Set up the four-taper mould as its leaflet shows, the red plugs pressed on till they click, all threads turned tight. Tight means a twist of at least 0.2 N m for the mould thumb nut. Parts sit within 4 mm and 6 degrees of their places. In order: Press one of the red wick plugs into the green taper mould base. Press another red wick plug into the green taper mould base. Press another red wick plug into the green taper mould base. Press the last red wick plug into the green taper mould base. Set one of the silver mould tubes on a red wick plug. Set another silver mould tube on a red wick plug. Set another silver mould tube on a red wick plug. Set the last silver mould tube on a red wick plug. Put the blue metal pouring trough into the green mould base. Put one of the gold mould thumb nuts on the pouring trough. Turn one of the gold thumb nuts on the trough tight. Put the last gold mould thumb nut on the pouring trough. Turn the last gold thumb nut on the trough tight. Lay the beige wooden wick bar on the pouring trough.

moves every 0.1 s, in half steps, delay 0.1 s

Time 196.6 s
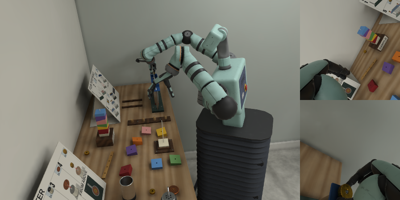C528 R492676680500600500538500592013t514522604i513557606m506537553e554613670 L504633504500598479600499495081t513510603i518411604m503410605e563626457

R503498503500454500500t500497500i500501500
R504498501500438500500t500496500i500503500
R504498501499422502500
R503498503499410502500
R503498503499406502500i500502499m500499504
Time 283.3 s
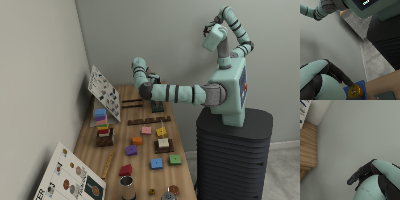C528 R596626711487599499422490562023t512515604i513564605m505536562e661645691 L496676616501600500412501453011t513477604i513445605m506463553e488642537

hold
hold
Lt501489497i502511497
L503498497500496500500t500496499i500504499
L503498497500492500500t500501500i500499500
L501498496500484500500t500501500i500498500
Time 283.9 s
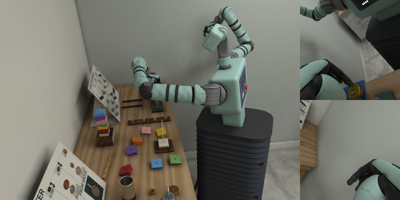C528 R596626711487599499422490562023t512515604i513564605m505536562e661645691 L496676616500600500412500452012t513478604i513444605m506463553e488642537

L501498496500474500500t500501500i500498500
L501498496500456500500t500502500i500498500e498488462
L501496496502438501500t500504500i500496500m500500501
L501496496502422501500t500505500i500496500m500501505
L503496497500412500500t500503500m500502506
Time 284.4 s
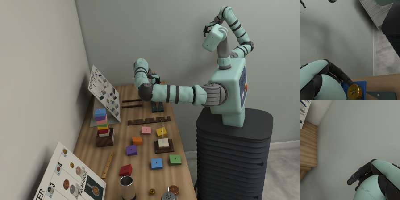C528 R596626711487599499422490562023t512515604i513564605m505536562e660645692 L496676616500600499434499425017t513481604i513441605m506463553e487639529

L503496497500408500500m500501506
L501496498502408501500m500500505
L501496498503406500500
L501496498503406500500
L501496498502408501500
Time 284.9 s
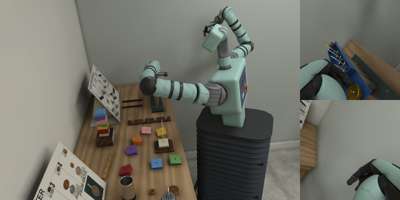C528 R596626711487599499422490562023t512515604i513564605m505536562e660645692 L496676616501600499514499401021t512484604i513438605m506464561e491625520

L501494498500408503500
L500494497499406502500
L500496497499406502500
L501496498499406502500
L501496498499406504500
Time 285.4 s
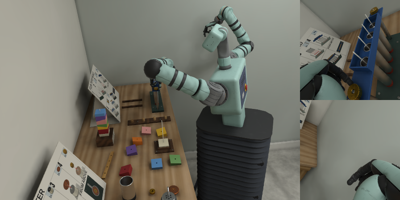C528 R596626711487599499422490562023t512515604i513564605m505536562e660645692 L496676616502600500585499448021t512484604i513438605m506464562e498609534

L501496496497406503500
L501494496499408502500
L500494497499418502500
L501496498499430502500
L501496498499448502500
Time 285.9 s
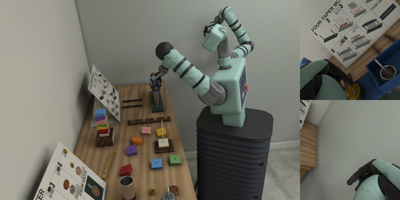C528 R596626711487599499422490562023t512515604i513564605m505536562e660645692 L496676616501600501595499530021t512484604i513438605m506464562e513597556

L500496497499468502500
L501496496499484502500
hold
hold
hold
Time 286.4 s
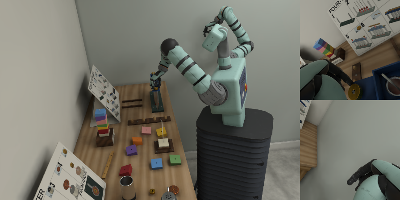C528 R596626711487599499422490562023t512515604i513564605m505536562e660645692 L496676616500600500583500556021t512484604i513438605m506464562e519596563

Lt500495500i500504500
hold
Lt500495500i500505500
Lt500496500i500505500
Lt500499500i500502500
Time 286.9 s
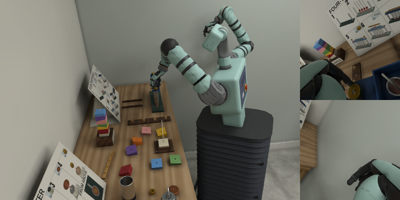C528 R596626711487599499422490562023t512515604i513564605m505536562e660645692 L496676616500600500583500555014t513479604i513442605m506464562e519596563

Lt501494499i501507499m500500499
Lt501488497i502512497m500500497
Lt501486496i502515495
L503498497500502500500m500500497
L503498497500504500500t502485496i502516495m500500497
L500496497500512500500
L501496496500522500500m500500497
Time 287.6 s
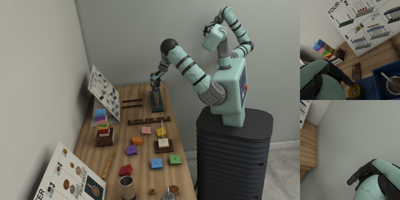C528 R596626711487599499422490562023t512515604i513564605m505536562e660645692 L496676616500600500585500553010t513477604i513444605m506464557e519596563

L503498497500536500500
L501498498501552498500
L500498497501570498500t500485495m500499498
L500498497500586500500
L501498498500592500500
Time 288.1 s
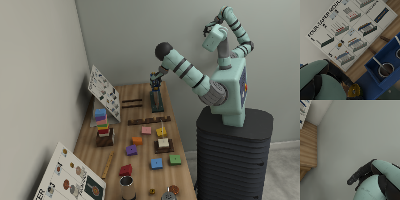C528 R596626711487599499422490562023t512515604i513564605m505536562e660645692 L496676616500600500600500506010t514476604i513444605m506463554e511598553

L501498498501594498500
L503498497501596498500
L503498497501596498500
L503498497501596498500
L503498497501596498500
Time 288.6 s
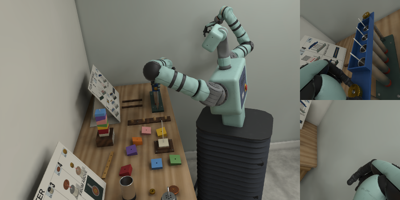C528 R595626711487599499422490562023t512515604i513564605m505536562e660645692 L496676616500600499566499425010t513476604i513444605m506463553e496612529

L503498497500596500500
L503498497500596500500
L501498498501596498500
L501498498501596498500
L503498497500596500500
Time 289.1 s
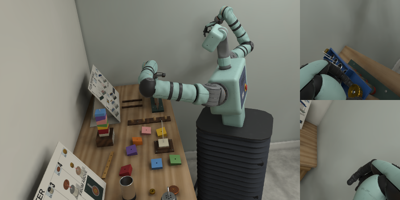C528 R596626711487599499422490562023t512515604i513564605m505536562e660645692 L496676616500600499482499402011t513476604i513444605m506463553e490629520

L503498497500596500500
L503498497500592500500
L503496497500580500500
L503496497500562500500
L503496497500542500500
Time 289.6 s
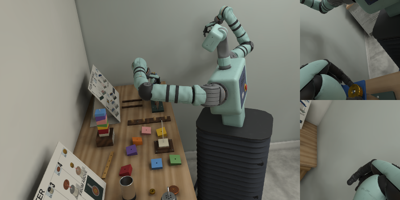C528 R596626711487599499422490562023t512515604i513564605m505536562e660645692 L496676616501600500415501447011t513476604i513444605m506463553e487641534

L504496495499524502500
hold
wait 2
Lt500486496i502515495m500499499
Lt501489497i502511497
L503496497500496503500t500496499i501504499m500501500
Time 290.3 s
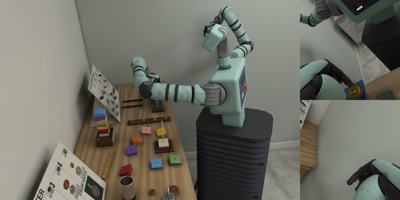C528 R596626711487599499422490562023t512515604i513564605m505536562e660645692 L496676616501600500408501461011t513477604i512444605m506462553e488641539

L503498497500492503500t501500500i500499500m500501501
L503498497500482500500t500501500i500499500
L501496496500472500500t500501500i500498500
L501496496500456500500t500501500i500497500e498488462
L501498496500438500500t501504500i500495500m500500501
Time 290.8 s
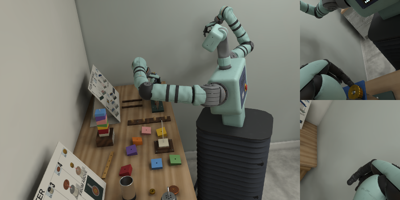C528 R596626711487599499422490562023t512515604i513564605m505536562e660645692 L496676616500600500416500445015t512480604i513442605m506463554e487641536

L501498496500418500500t501505500m500500505
L501498496500404500500t500504500
L501496498502398501500t500502500m500500505
L501496498502396501500m500500504
L503496497503396500500m500500504
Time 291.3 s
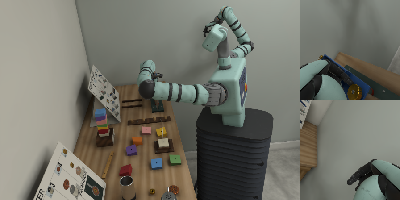C528 R596626711487599499422490562023t512515604i513564605m505536562e661645692 L496676616500600499486499401022t513484604i513438605m506463559e489632522

L503496497502398501500
L501496498502398501500
L500494500502396501500e532428561
L498494499500396503500
L500496497500400503500
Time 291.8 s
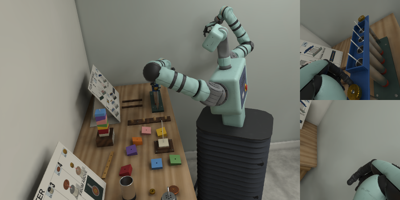C528 R596626711487599499422490562023t512515604i513564605m505536562e660645692 L496676616502600500574499433022t513484604i513438605m506463562e496613527

L501496498500410503500
L500494497497426503500
L501494496497448503500
L501496496499466502500
hold
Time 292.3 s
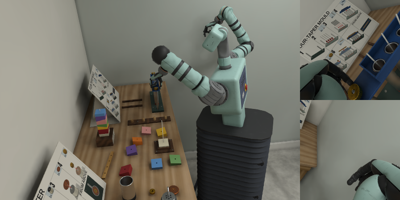C528 R596626711487599499422490562023t512515604i513564605m505536562e660645692 L496676616501600500600499494022t513484604i513438605m506463562e507600547

L500496497499496502500
L500496497
hold
Lt500497500i500503500
Lt500495500i500505500
Li500505500
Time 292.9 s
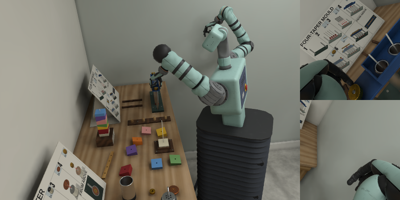C528 R596626711487599499422490562023t512515604i513564605m505536562e660645692 L496676616500600500600500499021t513484604i513438605m506463562e509599549

Lt500496500i500505500
Lt500496500i500501500
Lt500499500i500502500
Lt500495499i501507498m500500499
Lt500491498i501511497m500500497
Lt500490497i501512496
L503498497500502500500t501489497i502513497m500500497
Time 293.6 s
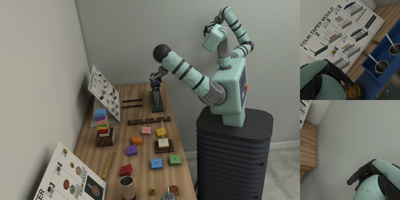C528 R596626711487599499422490562023t512515604i513564605m505536562e660645692 L496676616500600500600500499013t513478604i513443605m506463561e509599549

L503496497500508500500t500489497m500500497
L503496497502518501500
L503498497502528501500m500500497
L503498497501544498500
L503498497500562497500
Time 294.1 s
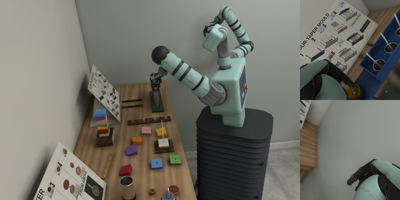C528 R596626711487599499422490562023t512515604i513564605m505536562e660645692 L496676616499600500599501486012t513477604i513444605m506463557e506600546

L503498497500580500500i502514496m500500498
L503498497500590500500t502489497i502515495m500500498
L503498497501596498500t502487497i502516495m500500498
L503498497501598498500t501486496i502517494m500499498
L503498497501598498500i503517495
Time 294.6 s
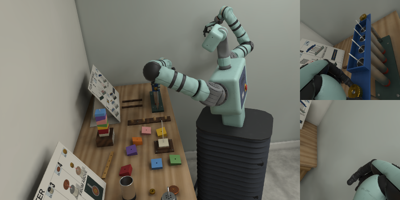C528 R595626711487599499422490562023t512515604i513564605m505536562e660645692 L496676616500600499562499422011t513477604i512444605m506463554e495614527

L503498497501596498500
L501498496500596500500
L498498496501596498500
L500498497501586498500
L500498497501572498500t496488496i503516495
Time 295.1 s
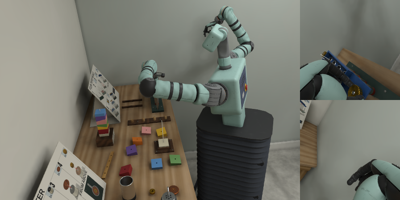C528 R596626711487599499422490562023t512515604i513564605m505536562e660645692 L496676616500600499476499403011t517476604i512444605m506462552e489631521

L503498497500554500500
L503498497500534500500t493489497i503515495
L501496496500516500500
hold
Lt493488496i502515495
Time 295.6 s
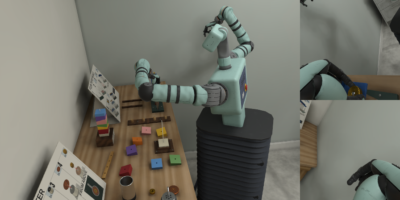C528 R596626711487599499422490562023t512515604i513564605m505536562e660645692 L496675616500600500437500422010t517476604i514445605m506462552e488638527

L497498500
L498498499500500500500
hold
hold
hold
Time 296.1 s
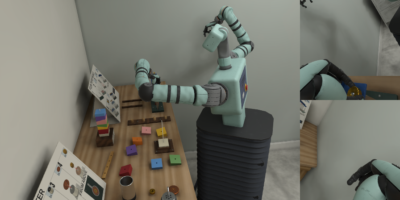C528 R596626711487599499422490562023t512515604i513564605m505536562e660645692 L497676616501600500437501423010t516476604i513446605m506462552e488638527

Lt494489497i501512496
Lt498496499i501505499
Lt500501500i500499500
Lt500501500
Lt499502500i500499500
Lt499502500i500498500
Lt499504500i500496500
Lt497505500i500495500m500501504
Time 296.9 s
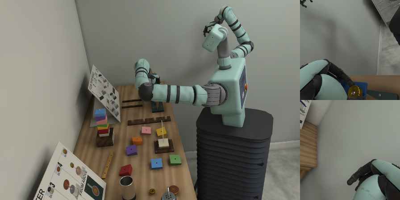C528 R596626711487599499422490562023t512515604i513564605m505536562e660645692 L496676616500600500437500422014t517479604i513442605m506462552e487638528

Lm500501505
Lt497503500i499498500m499500505
Li499499500m499500505
L503498497503492505500m500500505
L501496496507480511500
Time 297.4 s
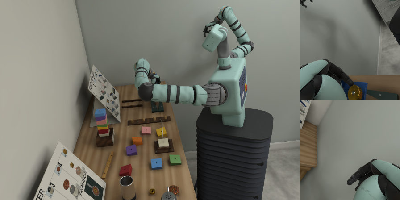C528 R596626711487599499422490562023t512515604i513564605m505536562e660645692 L496676616500600500438500422021t513484604i513438605m505463559e488638528

L501496496510468516500
L504498495513460522500m500500501
L507498495512452529500
L508498497513444534500
L508498499510442538500
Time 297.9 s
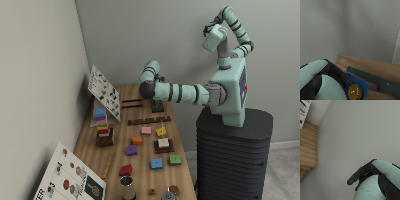C528 R596626711487599499422490562023t512515604i513564605m505536562e660645692 L496676616477597505471498404021t513484604i513438605m506463562e489632520

L510498501504440538500
L506498502501444535500
L503496503500452531500
L503496503498462527500
L502496501496470520500
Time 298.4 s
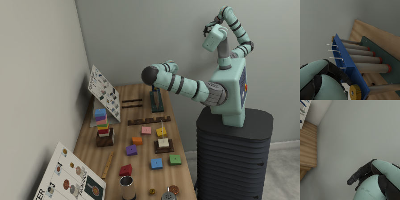C528 R596626711487599499422490562023t512515604i513564605m505536562e660645692 L497676616449585489521500402021t513484604i513438605m505463562e493619531

L501496498497482513500
hold
L501498496499498502500
hold
Lt499499500i500501500
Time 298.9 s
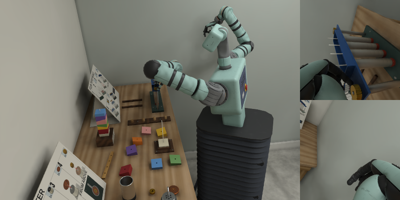C528 R596626711487599499422490562023t512515604i513564605m505536562e660645692 L497676616444581482531500405021t513484604i513438605m505463562e496614539

Lt499494500i500507500
Lt500489500i501512500
Lt500489500
Lt501496499i501506498
Lt502482494i503520492m500500498
Lt504469485i506532483m500500497
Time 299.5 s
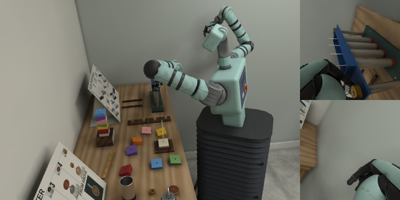C528 R596626711487599499422490562023t512515604i513564605m505536562e660645692 L497675616444581481531500405012t513478605i513443606m505463562e496614539

Lt504466483i507534481
Lt504465482i508536480m500500497
hold
Lm500500497
L501496496500508500500
L501496496500518500500
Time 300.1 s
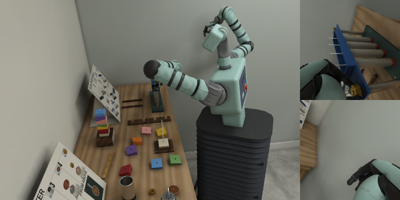C528 R596626711487599499422490562023t512515604i513564605m505536562e660645692 L496676616444581481532500405009t514475604i512445605m506463557e496614539

L501498496502524501500t503466482i508537479m500500498
L502498494502526501500
L502498494500528500500
L503498497500530500500t501467483m500500498
L503498497500530500500
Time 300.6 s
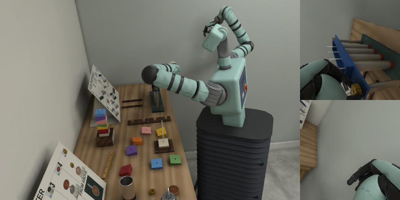C528 R596626711487599499422490562023t512515604i513564605m505536562e660645692 L496676616442581493511500401009t516474603i512444605m506463555e493619531

L502498494501530498500
L503498497501528498500t499467483m500499499
L503498497500526500500
L503498497502526501500
L503498497503524500500
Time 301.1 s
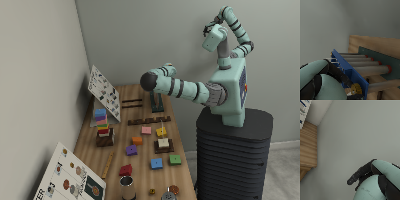C528 R596626711487599499422490562023t512515604i513564605m505536562e660645692 L496676616442581508485499401009t516475603i512443606m506462553e492623522

L503498497501516498500
Lt498467484i508538478
hold
hold
L497498497t500466482i507535479
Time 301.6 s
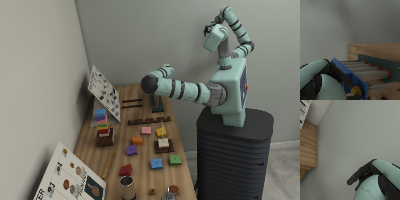C528 R596626711487599499422490562023t512515604i513564605m505536562e660645692 L497675616443581515474500403009t514475604i513447605m506462553e492625519

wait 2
L497498497
Lt500467484i506533481
Lt499483494i503517493
Lt500501500i499500500
Lt500501500i499499500
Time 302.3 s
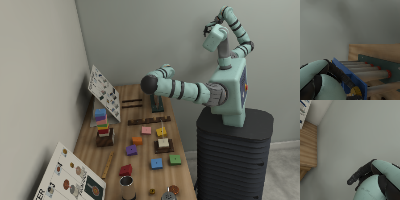C528 R596626711487599499422490562023t512515604i513564605m505536562e660645692 L498675616444581516474500403009t514476604i514446605m506462553e492625519

Lt500501500i500499500
Lt500501500i501499500
Lt499502500i500498500
Lt499507500i500493500m500501504
Lt498507500i499492500m500500505
Lt499505500i500496500m500500505
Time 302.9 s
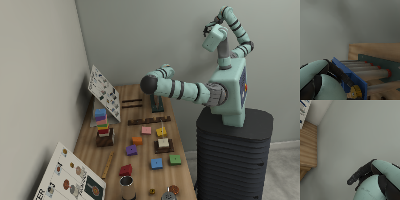C528 R596626711487599499422490562023t512515604i513564605m505536562e660645692 L497676616444581515474500403016t514480604i513441605m506462553e492625519

Lt499501500m500500505
Li500501500m499501504
Lm499501504
hold
Lm500500501
hold
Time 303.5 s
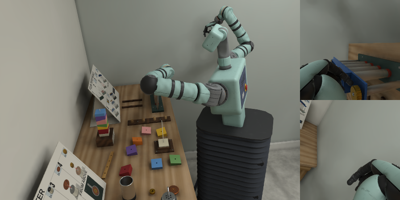C528 R596626711487599499422490562023t512515604i513564605m505536562e660645692 L497676616444581515474500403021t513484604i513437605m505464562e492625519

L498498499500488500500
L496498502500468500500
L495496503499454502500
L499496504499444502500
L502496504502444501500
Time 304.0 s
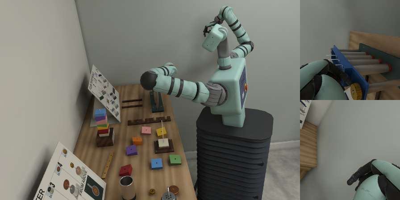C528 R596626711487599499422490562023t512515604i513564605m505536562e660645692 L496676616442581500500499400021t513484604i513437605m505464562e492622525

L502496501502450501500
L501496498499464502500
hold
hold
hold
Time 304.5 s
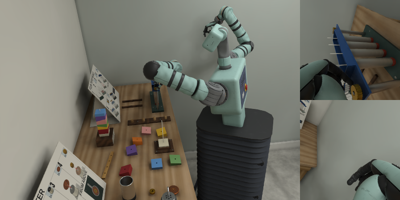C528 R596626711487599499422490562023t512515604i513564605m505536562e660645692 L496676616444581481531500405021t513484604i513437605m505464562e495616539

Lt500495500i500506500
L503498497t500489500i500511500
Lt500489500i500512500
L503496497t500499500i500501499
L503496497501506498500t501487496i502515495m500500499
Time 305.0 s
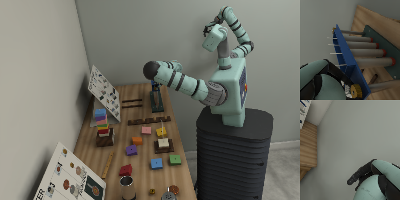C528 R596626711487599499422490562023t512515604i513564605m505536562e660645692 L496676616444581481531499405012t512478605i513444606m505464562e495616539

L502498494501516498500t503473488i505528486m500500497
L502498494502526501500t505465482i507534481
L502496494502532501500t504467483m500500497
L502496494500534500500t504465482i507535480m500500497
L502496494500536500500t503466483
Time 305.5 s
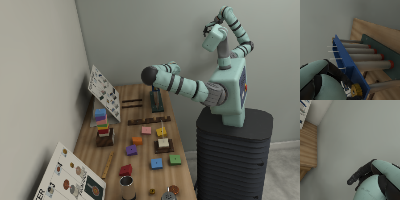C528 R596626711487599499422490562023t512515604i513564605m505536562e660645692 L496676616441581494511500401009t515475603i513445605m505463559e493619532

L502496494500536500500m500500497
L502498494500534500500
L504498495501532498500
L504500495501532498500t498468484i508537479m500500498
L504500495501532498500
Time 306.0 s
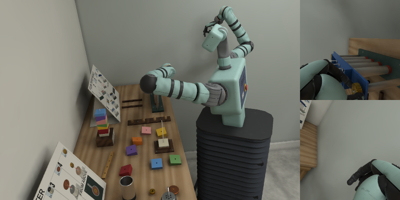C528 R596626711487599499422490562023t512515604i513564605m505536562e660645692 L496675616442581512480500402008t519474603i512444605m505463555e491625521

L504498495501528498500t496469485m500499498
L505498497500520500500
Lt495470485i508538478
hold
Lt493470485
